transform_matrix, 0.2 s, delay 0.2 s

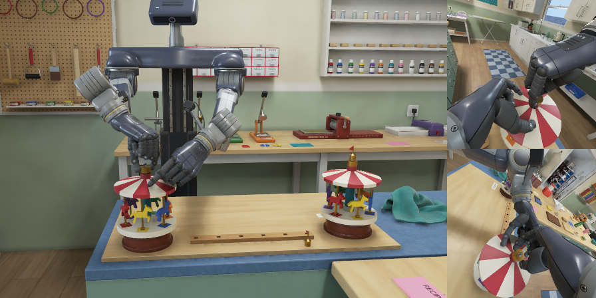R 687 -77 217, 1 3 -100, 30 95 3, 2, tips 1 35 124, 31 59 125, 7 44 70, -10 40 62, -21 41 56. L 692 -47 186, -13 -74 -66, -98 17 0, 43, tips 20 -7 125, 17 -86 126, 6 -44 70, -10 -41 62, -21 -40 56. Base. Camera 1675 20 470, -97 10 -21, 10 99 1
right matrix: -0.953 0.304 0.006 0.687 0.304 0.952 0.030 -0.077 0.003 0.031 -1.000 0.217; gripper: 0.002; thumb: 0.001 0.035 0.124; index: 0.031 0.059 0.125; middle: 0.007 0.044 0.070; ring: -0.010 0.040 0.062; little: -0.021 0.041 0.056
left matrix: -0.115 -0.985 -0.131 0.692 -0.649 0.174 -0.741 -0.047 0.752 0.000 -0.659 0.186; gripper: 0.043; thumb: 0.020 -0.007 0.125; index: 0.017 -0.086 0.126; middle: 0.006 -0.044 0.070; ring: -0.010 -0.041 0.062; little: -0.021 -0.040 0.056
base: 0.000 0.000 0.000

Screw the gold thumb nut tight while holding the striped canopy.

right matrix: -0.953 0.304 0.006 0.688 0.304 0.952 0.030 -0.077 0.004 0.031 -1.000 0.216; gripper: 0.000; thumb: 0.012 0.042 0.124; index: 0.024 0.049 0.123; middle: 0.007 0.044 0.069; ring: -0.010 0.041 0.062
left matrix: -0.106 -0.984 -0.146 0.690 -0.659 0.179 -0.731 -0.049 0.745 0.018 -0.667 0.174; gripper: 0.039; thumb: 0.016 -0.009 0.125; index: 0.015 -0.084 0.126
